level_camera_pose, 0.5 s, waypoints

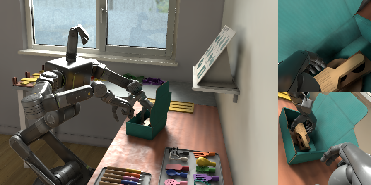R -56 595 1419, 16 98 7, 92 -17 36, 50, tips 15 14 124, 24 79 125, 6 79 125, -10 40 66, -22 39 60. L 91 693 1604, 2 100 -1, -91 2 40, 68, tips 15 -5 124, 21 -88 125, 4 -88 126, -13 -89 122, -28 -91 109. Base. Camera 731, 1 30 95, 100 -4 0
R486649605516598507592483536050t500500500i500500500m500500500r500500500l500500500 L523673651502600499409502540068t500500500i500500500m500500500r500500500l500500500 B500500500

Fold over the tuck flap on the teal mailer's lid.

Ri500501500m501500500r500500501 L522663652504600499409504542068t500501500
